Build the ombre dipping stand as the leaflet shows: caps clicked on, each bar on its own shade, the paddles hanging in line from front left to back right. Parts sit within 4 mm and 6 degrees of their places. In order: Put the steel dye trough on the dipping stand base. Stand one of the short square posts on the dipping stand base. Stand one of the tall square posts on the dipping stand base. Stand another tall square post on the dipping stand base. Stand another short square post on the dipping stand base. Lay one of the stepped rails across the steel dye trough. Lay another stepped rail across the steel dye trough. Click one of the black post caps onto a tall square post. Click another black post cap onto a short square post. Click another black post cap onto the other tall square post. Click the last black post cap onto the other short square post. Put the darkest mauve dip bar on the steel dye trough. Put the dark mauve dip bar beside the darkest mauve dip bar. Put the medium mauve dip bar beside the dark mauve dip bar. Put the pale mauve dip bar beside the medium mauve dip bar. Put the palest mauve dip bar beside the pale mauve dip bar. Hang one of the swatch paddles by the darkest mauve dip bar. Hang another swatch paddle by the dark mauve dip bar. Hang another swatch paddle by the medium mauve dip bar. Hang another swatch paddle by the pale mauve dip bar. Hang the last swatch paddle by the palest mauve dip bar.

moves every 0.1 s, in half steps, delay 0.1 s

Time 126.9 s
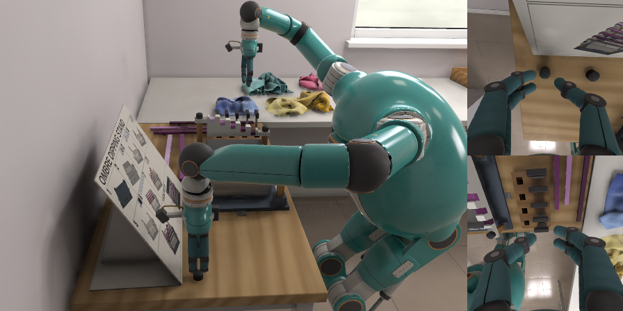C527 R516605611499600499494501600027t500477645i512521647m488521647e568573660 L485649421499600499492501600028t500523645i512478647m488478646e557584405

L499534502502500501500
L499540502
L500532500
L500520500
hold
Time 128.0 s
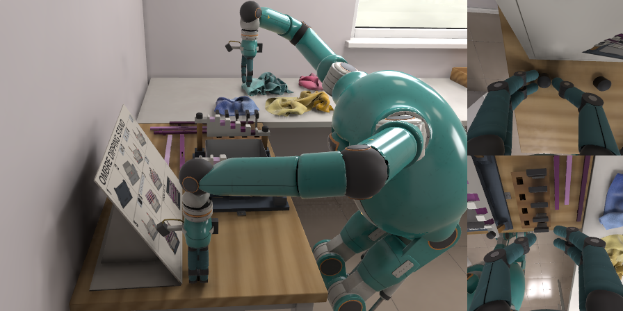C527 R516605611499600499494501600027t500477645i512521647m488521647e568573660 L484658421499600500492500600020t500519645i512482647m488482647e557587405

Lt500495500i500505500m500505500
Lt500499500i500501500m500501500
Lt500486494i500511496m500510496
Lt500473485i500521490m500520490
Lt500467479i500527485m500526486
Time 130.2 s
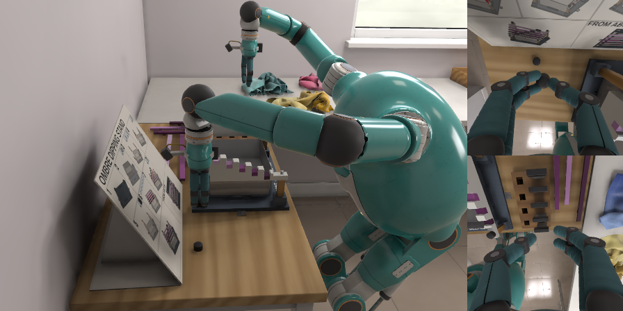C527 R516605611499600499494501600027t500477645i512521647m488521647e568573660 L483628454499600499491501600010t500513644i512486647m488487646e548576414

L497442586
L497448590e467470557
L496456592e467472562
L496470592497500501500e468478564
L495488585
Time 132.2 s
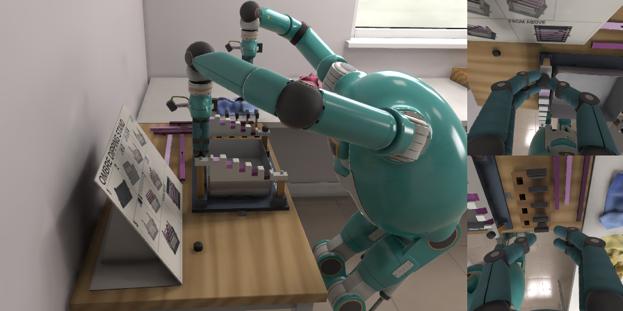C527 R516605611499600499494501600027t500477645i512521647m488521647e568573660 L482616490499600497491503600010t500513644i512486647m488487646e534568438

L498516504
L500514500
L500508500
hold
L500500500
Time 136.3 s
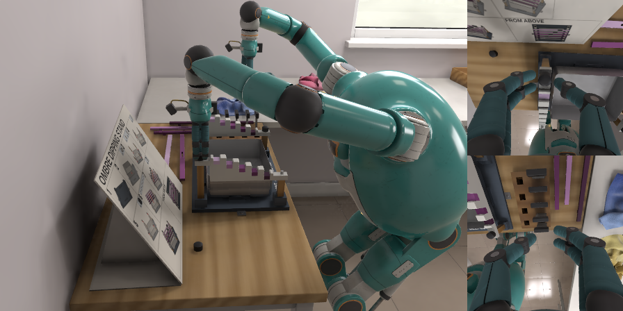C527 R516605611499600499494501600027t500477645i512521647m488521647e568573660 L482617490499600499492501600028t500523646i512478646m488478646e533570438

L499500502502500501500
hold
hold
hold
Lt500495500i500503500m500504500
Li500504500
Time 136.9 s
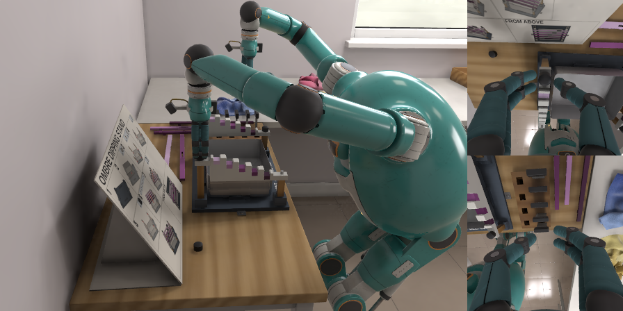C527 R516605611499600499494501600027t500477645i512521647m488521647e568573660 L481617490499600500492500600028t500523646i512478646m488478646e534570437

Lt500495500i500504500m500504500
Lt500495500i500504500m500505500
Lt500495500i500504500
L502502501t500495500i500504500m500504500
Lt500496500i500504500m500505500
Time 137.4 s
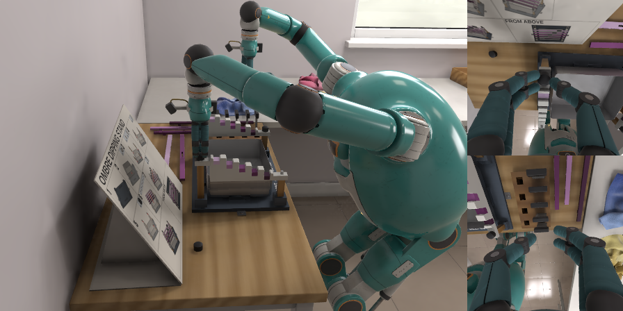C527 R516605611499600499494501600027t500477645i512521647m488521647e568573660 L481617490499600500492500600013t500515646i512484646m488485646e534570437

Lt500499500i500504500
Lt500498499i500501500m500501500
Lt500493497i500503498m500503498
Lt500492497i500503499
Li500504499m500504499
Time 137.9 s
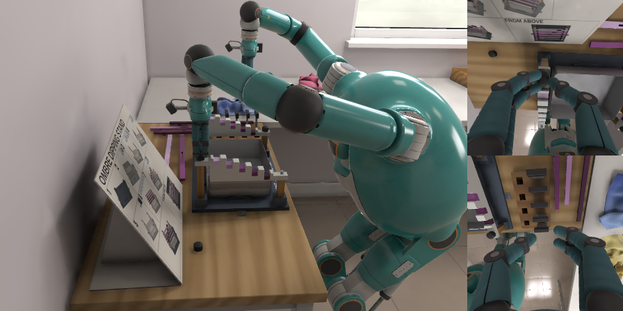C527 R516605611499600499494501600027t500477645i512521647m488521647e568573660 L482617490499600500492500600008t500512645i512487646m488487646e534570437

hold
Lt500495499m500504499
hold
hold
L498510499i500505498
L500520500t500496498
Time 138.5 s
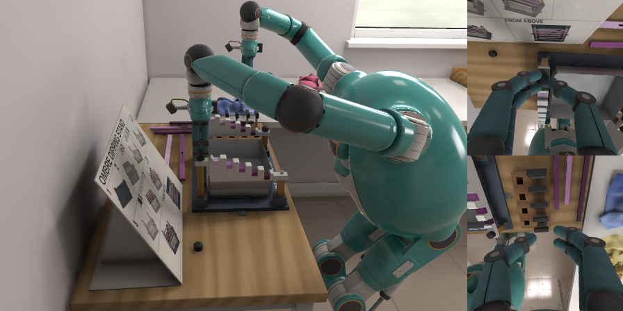C527 R516605611499600499494501600027t500477645i512521647m488521647e568573660 L482617490499600500492500600007t500511646i512486647m488487646e534570437

L501526498
L500532496499500497500i500504499
L498532495t500495498
Li500503500
L499530497
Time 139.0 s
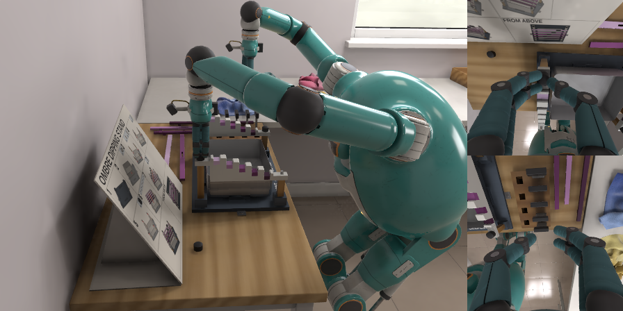C527 R517605611499600499494501600027t500477645i512521647m488521647e568573660 L482618490498600501492499600007t500511645i512487646m488488646e534571437

L499528497
L500520496
L498510495e502496501
L498502495
L499498497
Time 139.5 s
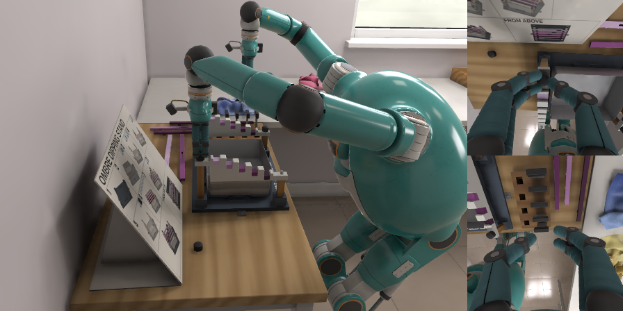C527 R516605611499600499494501600027t500477645i512521647m488521647e568573660 L482618490499600500492500600007t500511645i512487646m488488646e534570437

L500498500
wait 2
Lt500496499i500505498
Lm500504498
hold
Lt500497499i500503499m500503499
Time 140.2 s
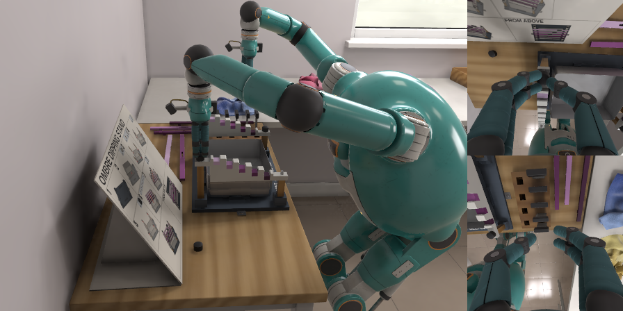C527 R516605611499600499494501600027t500477645i512521647m488521647e568573660 L482617490500600500492500600007t500511645i512487646m488488646e534570437

Lt500499500i500501500m500501500
Lt500501499i500499500m500499500
Lt500502500i500497500m500497500
Lt500503500i500496500m500496500
Lt500505500i500495500m500495500
Lt500511500i500494500m500493500
Lt500512500
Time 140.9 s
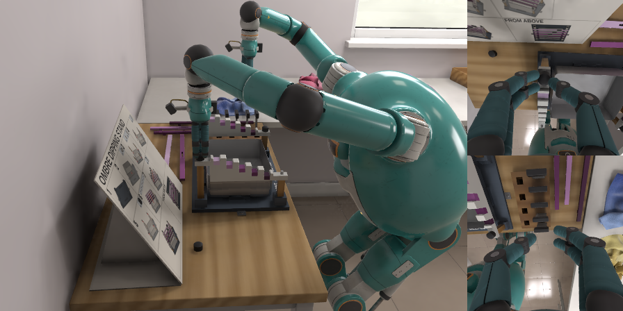C527 R516605611499600499494501600027t500477645i512521647m488521647e568573660 L482617490500600500492500600015t500515645i512482647m488483646e534569437

Lt500508500
Lt500502500
hold
hold
L501480498
L500464491
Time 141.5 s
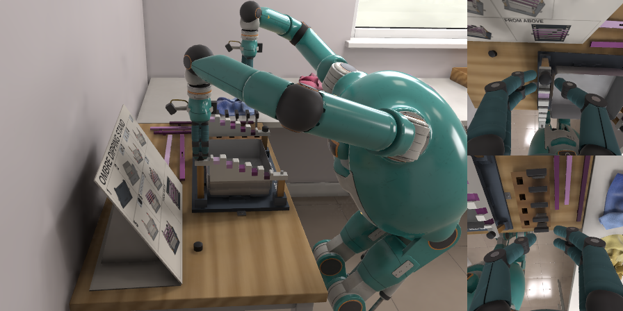C527 R516605611499600499494501600027t500477645i512521647m488521647e568573660 L482617490500600500492500600028t500523645i512479647m488479646e534570437

L501466462
L501484431500498500500
L501520418
L502556416
L501576422
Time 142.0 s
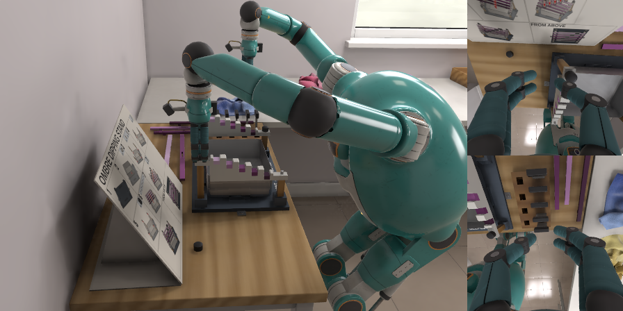C527 R516605611499600499493501600027t500477645i512521647m488521647e568573660 L482615475500600500491500600028t500523645i512479647m488479646e538569430

L501582427e527528451
L502584429
L502582429
L503580432
L502574438
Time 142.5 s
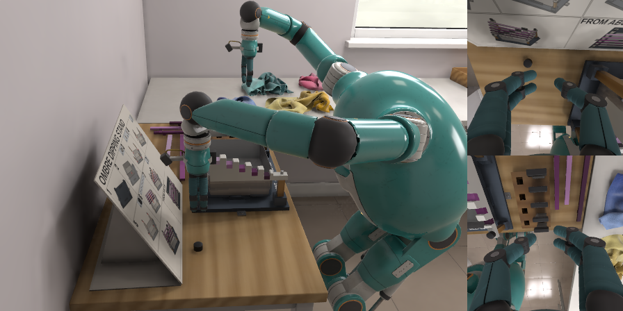C527 R516605611499600499494501600027t500477645i512521647m488521647e568573660 L482638455500600500491500600028t500523645i512479647m488479646e545578416

L500556455
L501536471
L500518487
hold
L500500500
